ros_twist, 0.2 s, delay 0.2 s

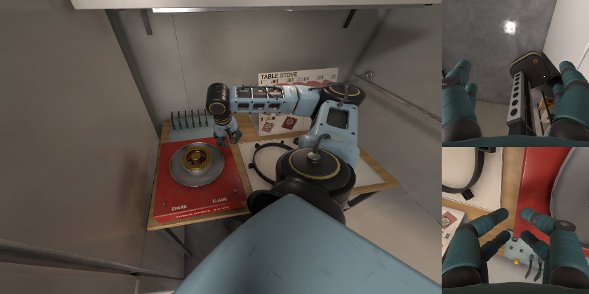R 357 -414 966, 1 -30 -95, 51 82 -25, 15, tips 18 -17 131, 19 14 130, -19 15 130, -19 -15 130. L 156 459 1133, -5 7 -100, 83 -55 -7, 112, tips 19 66 131, 19 -66 131, -19 -66 131, -19 66 131. Base. Head -50 47. Camera 102 -61 1396, 44 -52 -74, -76 -64 0

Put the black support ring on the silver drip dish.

right_twist: {linear: {x: -0.151, y: -0.121, z: -0.079}, angular: {x: 0.08, y: 0.31, z: -1.08}}
right_gripper: {position: 0.019}
right_thumb: {thumb_x: 0.000, thumb_y: 0.000, thumb_z: 0.000}
right_index: {index_x: 0.000, index_y: 0.000, index_z: 0.000}
right_middle: {middle_x: 0.000, middle_y: 0.000, middle_z: 0.000}
right_ring: {ring_x: 0.000, ring_y: 0.000, ring_z: 0.000}
left_twist: {linear: {x: 0.001, y: -0.002, z: 0.000}, angular: {x: 0.00, y: 0.00, z: 0.00}}
left_gripper: {position: 0.112}
left_thumb: {thumb_x: 0.000, thumb_y: 0.000, thumb_z: 0.000}
left_index: {index_x: 0.000, index_y: 0.000, index_z: 0.000}
left_middle: {middle_x: 0.000, middle_y: 0.000, middle_z: 0.000}
left_ring: {ring_x: 0.000, ring_y: 0.000, ring_z: 0.000}
cmd_vel: {linear: {x: 0.000, y: 0.000}, angular: {z: 0.00}}
head: {pan: 0.00, tilt: 0.00}
